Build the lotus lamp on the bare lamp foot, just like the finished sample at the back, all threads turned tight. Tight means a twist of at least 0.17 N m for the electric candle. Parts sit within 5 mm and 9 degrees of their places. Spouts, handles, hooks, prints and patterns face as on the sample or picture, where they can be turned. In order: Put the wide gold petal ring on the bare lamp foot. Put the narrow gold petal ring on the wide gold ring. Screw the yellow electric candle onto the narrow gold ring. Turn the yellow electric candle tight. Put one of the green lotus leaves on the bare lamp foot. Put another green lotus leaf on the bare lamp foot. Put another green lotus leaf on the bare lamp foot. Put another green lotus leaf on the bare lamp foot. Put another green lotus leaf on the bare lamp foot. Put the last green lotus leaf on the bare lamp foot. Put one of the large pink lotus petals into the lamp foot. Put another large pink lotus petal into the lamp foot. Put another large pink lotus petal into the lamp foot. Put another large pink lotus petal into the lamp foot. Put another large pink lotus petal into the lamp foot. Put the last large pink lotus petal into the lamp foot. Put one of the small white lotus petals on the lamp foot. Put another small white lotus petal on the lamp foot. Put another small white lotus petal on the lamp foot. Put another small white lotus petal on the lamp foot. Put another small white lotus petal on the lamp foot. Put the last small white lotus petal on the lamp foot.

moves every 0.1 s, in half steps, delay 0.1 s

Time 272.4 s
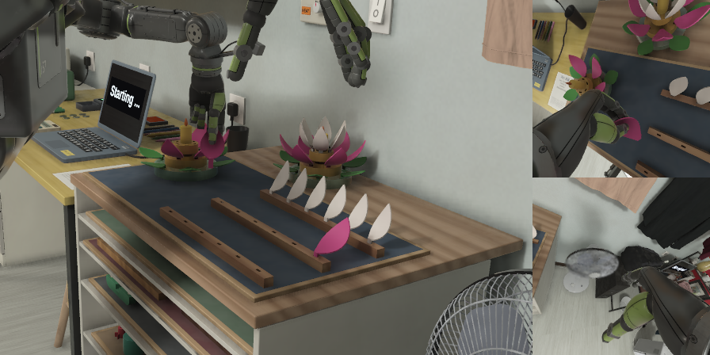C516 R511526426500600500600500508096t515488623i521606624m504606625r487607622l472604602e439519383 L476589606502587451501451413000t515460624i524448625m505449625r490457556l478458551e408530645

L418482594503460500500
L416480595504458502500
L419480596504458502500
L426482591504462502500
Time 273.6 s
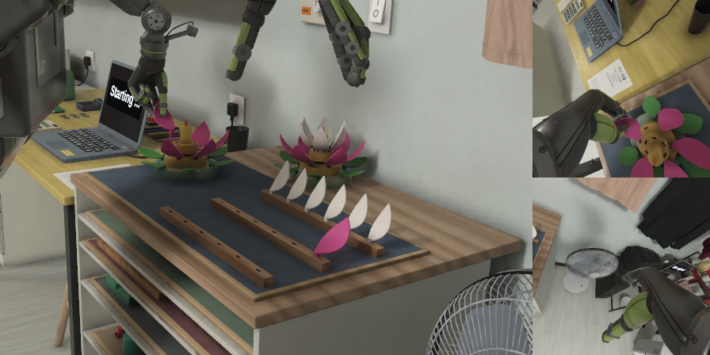C516 R511526426500600499600500508096t515488623i521606624m504606625r487607622l472604602e439519383 L443591661530589467560455434000t515460624i524448625m506449625r490457556l478458551e384494640

L502510503
L500502500
hold
hold
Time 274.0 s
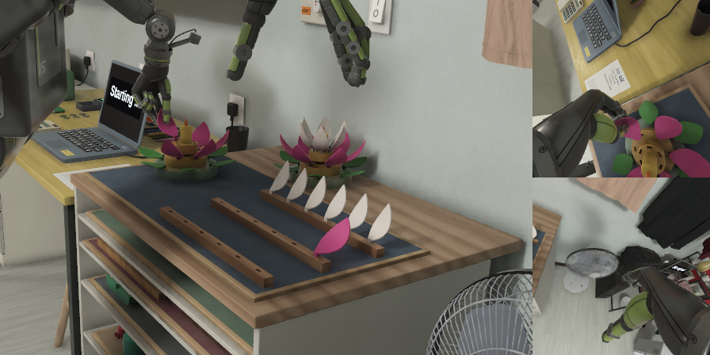C516 R511526426500600499600500508096t515488623i521606624m504606625r487607622l472604602e439519383 L444594662530590468561456434000t515460624i524448625m506449625r490457556l478458551e385495640

hold
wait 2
L502498496
hold
hold
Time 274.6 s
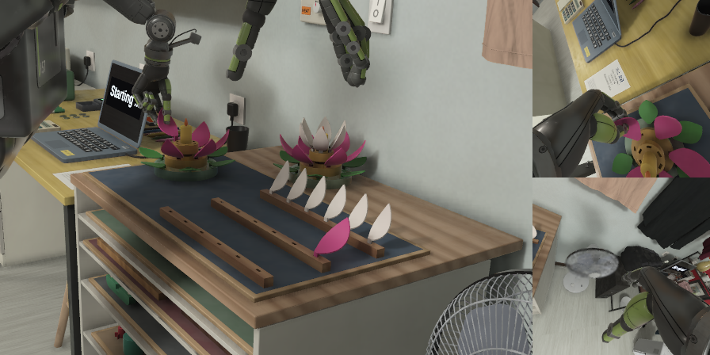C516 R511526426500600499600500508096t515488623i521606624m504606625r487607622l472604602e439519383 L444594662530590468561456434000t515460624i524448625m506449625r490457556l478458551e385495640

hold
L500502497503506500500
L502504496507512500500
L502504496507510500500
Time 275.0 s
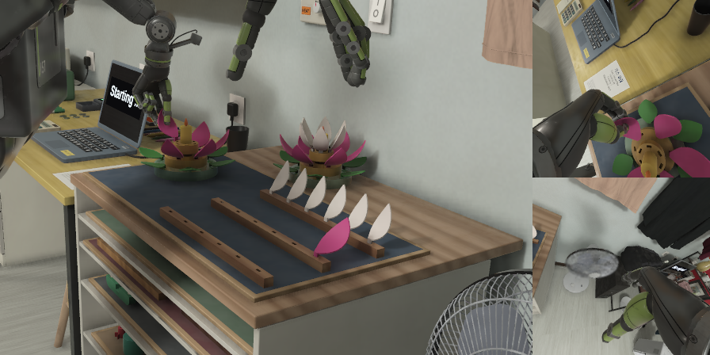C516 R511526426500600499600500508096t515488623i521606624m504606625r487607622l472604602e439519383 L444594662529590468559457432000t515460624i524448625m506449625r490457556l478458551e385495641

L500504500504508499500
L500502500
hold
hold
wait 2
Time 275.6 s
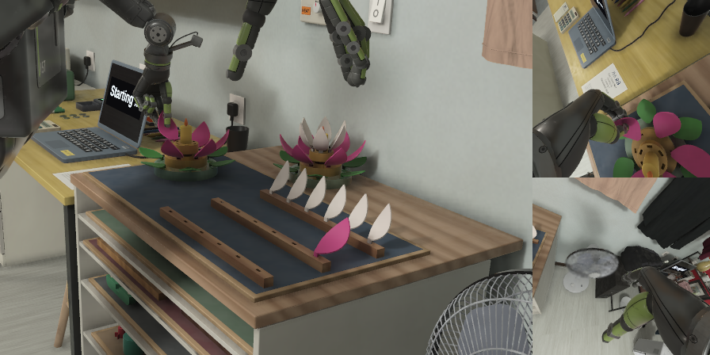C516 R511526426500600499600500508096t515488623i521606624m504606625r487607622l472604602e439519383 L445595662528591469555459428000t515460624i524448625m506449625r490457556l478458551e386495641

L502502499502500499500
L504506499
L502508499
L499508498
L498508497501500502500
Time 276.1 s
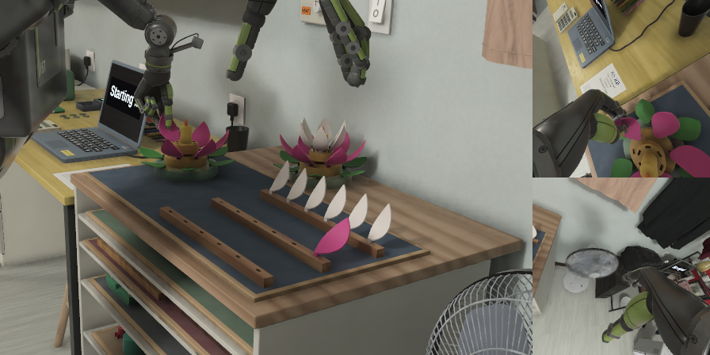C516 R511526426500600499600500508096t515488623i521606624m504606625r487607622l472604602e439519383 L445597662528591470555459427000t515460624i524448625m506449625r490457556l478458551e386496641

L498506497502500503500
L499504496506498508500
L500504497509496508500
L502504499506498505500
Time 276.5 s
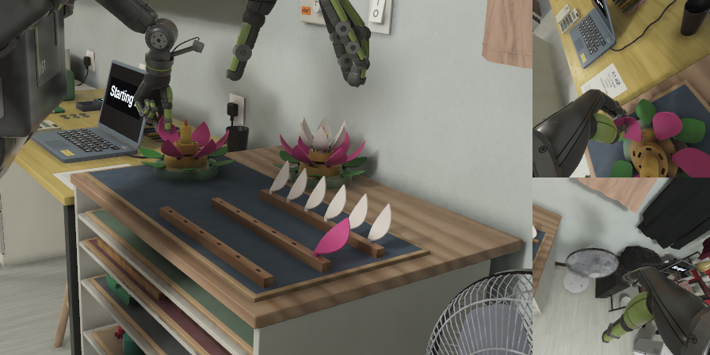C516 R511526426500600499600500508096t515488623i521606624m504606625r487607622l472604602e439519383 L445598661525593473558464427000t515460624i524448625m506449625r490457556l478458551e388498642

L502502499502498503500
hold
L500500497500500500500
hold
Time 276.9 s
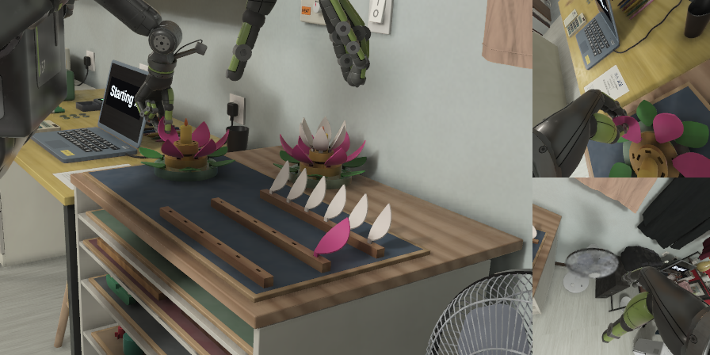C516 R511526426500600499600500508096t515488623i521606624m504606625r487607622l472604602e439519383 L445599662523594476559466427000t515460623i524447625m506449625r490457556l478458551e388499642

hold
hold
L504502495514496512500t501476489i497511495m499514492r500500501
L507502492526492525500t504465480i496517491m498519487
